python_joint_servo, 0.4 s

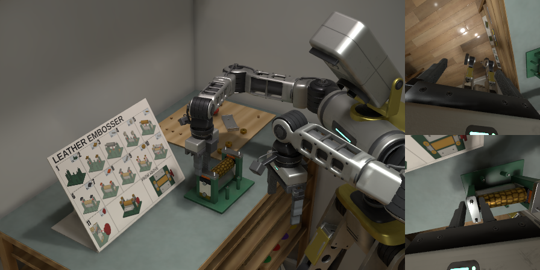R joints 86 53 -81 105 89 -97 107, 435 -232 122, 0 0 -100, -81 -59 0, 31. L joints 123 45 -97 111 -62 97 -113, 369 165 264, 0 0 -100, 0 -100 0, 110. Torso joints 414. Base. Camera 862 1045 1045, -27 -81 -51, -95 32 -1
right.servo_j([1.504, 0.920, -1.411, 1.841, 1.560, -1.685, 1.862])
right.gripper.move(0.031)
left.servo_j([2.148, 0.787, -1.695, 1.945, -1.088, 1.690, -1.978])
left.gripper.move(0.110)
torso.move(0.414)
base.move(0.000, 0.000, 0.000)

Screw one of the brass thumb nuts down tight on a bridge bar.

right.servo_j([1.550, 0.993, -1.360, 1.884, 1.620, -1.759, 1.592])
